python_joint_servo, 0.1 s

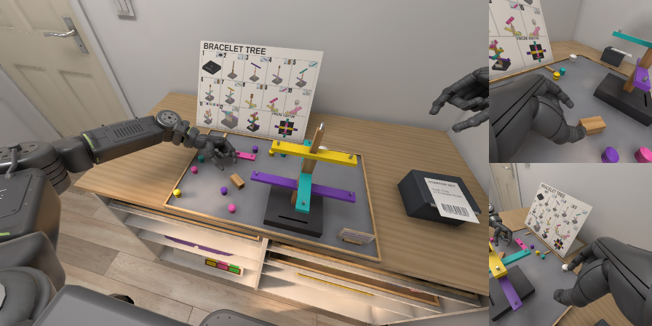R joints 124 68 -104 98 128 -65 13, 493 -240 298, -21 45 -87, 90 43 0, 21, tips 13 16 105, 12 63 105, 6 37 62, -9 34 55, -18 33 50. L joints 69 57 -84 83 146 -56 -21, 501 169 57, -51 -65 -57, -79 62 0, 20, tips 12 -17 105, 13 -62 105, 5 -37 62, -9 -33 55, -18 -32 50. Torso joints 626. Base. Camera 130 20 495, 65 17 -74, 26 -97 0
right.servo_j([2.172, 1.192, -1.821, 1.704, 2.226, -1.135, 0.225])
right.gripper.move(0.021)
right.move_thumb(0.013, 0.016, 0.105)
right.move_index(0.012, 0.063, 0.105)
right.move_middle(0.006, 0.037, 0.062)
right.move_ring(-0.009, 0.034, 0.055)
right.move_little(-0.018, 0.033, 0.050)
left.servo_j([1.206, 0.991, -1.471, 1.451, 2.550, -0.981, -0.364])
left.gripper.move(0.020)
left.move_thumb(0.012, -0.017, 0.105)
left.move_index(0.013, -0.062, 0.105)
left.move_middle(0.005, -0.037, 0.062)
left.move_ring(-0.009, -0.033, 0.055)
left.move_little(-0.018, -0.032, 0.050)
torso.move(0.626)
base.move(0.000, 0.000, 0.000)

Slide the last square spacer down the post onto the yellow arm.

left.servo_j([1.186, 0.992, -1.475, 1.480, 2.543, -0.946, -0.368])
left.move_index(0.012, -0.062, 0.105)
left.move_middle(0.005, -0.036, 0.063)
left.move_little(-0.018, -0.033, 0.050)
